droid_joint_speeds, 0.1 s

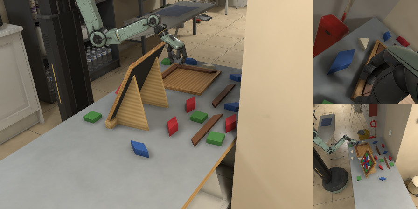R joints -26 7 105 -13 -77 21, 574 212 39, 0 0 -100, 100 7 0, 38, tips 19 28 149, 31 85 150, 8 84 149, -14 48 80. Torso joints 680. Base. Camera 1497 -1314 755, -51 71 -49, 83 55 -5

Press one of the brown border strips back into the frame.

[-0.01, 0.04, 0.13, 0.00, -0.16, -0.03, 0.67, 0.000, 0.000, 0.000, 0.000, 0.000, 0.000, 0.000, 0.000, 0.000, 0.000, 0.000, 0.000, 0.000, 0.000, 0.000, 0.00]
